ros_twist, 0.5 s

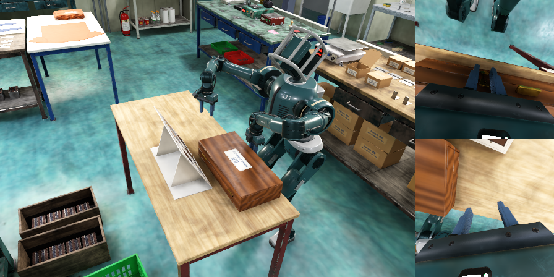R 443 -195 181, 0 0 -100, 51 -86 0, 56. L 295 80 59, 0 -1 -100, -1 100 -1, 24. Base. Camera 1061 1151 1066, -34 -74 -58, -91 41 2

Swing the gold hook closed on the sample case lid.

right_twist: {linear: {x: 0.000, y: 0.000, z: 0.000}, angular: {x: 0.00, y: 0.00, z: 0.00}}
right_gripper: {position: 0.056}
left_twist: {linear: {x: -0.024, y: -0.001, z: 0.072}, angular: {x: 0.00, y: 0.00, z: 0.00}}
left_gripper: {position: 0.056}
cmd_vel: {linear: {x: 0.000, y: 0.000}, angular: {z: 0.000}}
